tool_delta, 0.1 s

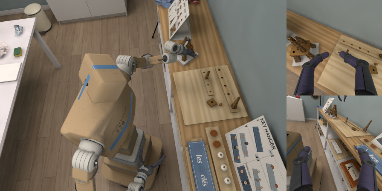R -61 1257 332, 37 33 87, 93 -19 -33, 126, tips 0 -74 146, 0 74 147. L 239 1125 987, 66 67 33, 53 -11 -84, 28, tips 0 22 146, 0 -22 147. Base. Camera 1381, -8 86 51, 100 9 0

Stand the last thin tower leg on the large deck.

R500499500500500500500 L500499499500500500499i500500500 B537477465
